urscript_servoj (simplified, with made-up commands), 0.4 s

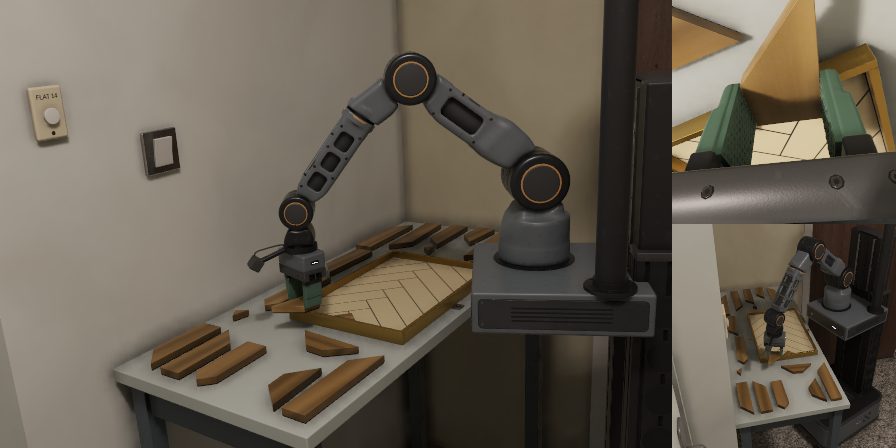R joints -10 42 100 0 37 -39, 524 81 73, 0 0 -100, 75 -66 0, 48. Torso joints 533. Base. Camera 145 1382 602, 22 -94 -27, -98 -21 -7
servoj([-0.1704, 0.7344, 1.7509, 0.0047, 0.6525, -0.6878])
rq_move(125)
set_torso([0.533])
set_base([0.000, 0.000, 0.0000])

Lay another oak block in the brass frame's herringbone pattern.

servoj([-0.1260, 0.6469, 1.9331, 0.0011, 0.5635, -0.4206])
rq_move(151)
set_base([0.000, 0.000, 0.0001])
